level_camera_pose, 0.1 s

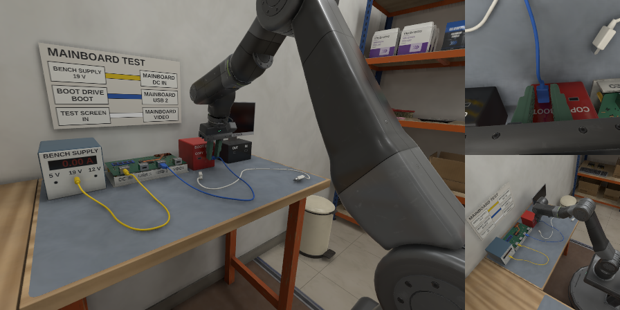R -65 209 760, -13 97 20, -78 3 -63, 22. Base. Camera 263, 1 26 97, 100 -3 0
R484552440487597520422503437022 B500500500

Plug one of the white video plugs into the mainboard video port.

R484550440
